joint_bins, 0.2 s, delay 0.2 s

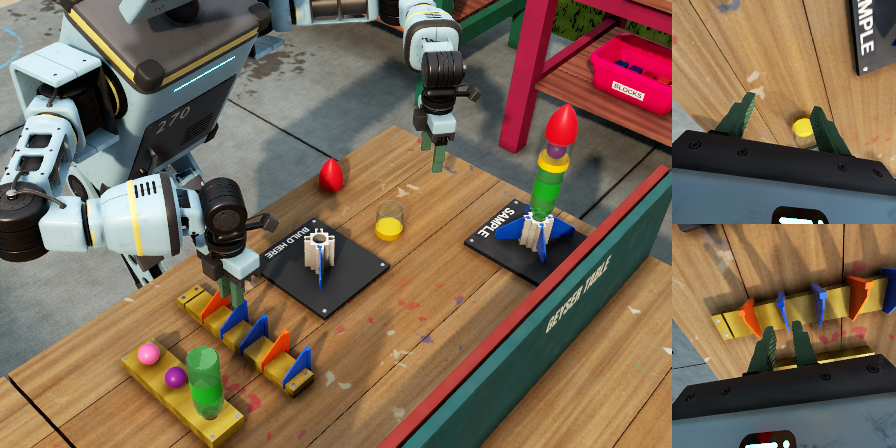R joints 121 56 -94 109 -89 88 -32, 485 -282 101, -1 0 -100, 100 -8 -1, 22. L joints 126 44 -96 90 95 -89 95, 562 257 133, 1 0 -100, 75 -66 1, 70. Torso joints 390. Base. Camera 1185 -928 1105, -44 60 -66, 80 61 2

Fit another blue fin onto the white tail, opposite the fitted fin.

126 127 121 127 124 120 127 51 127 128 128 128 128 128 128 163 129 128 128 128
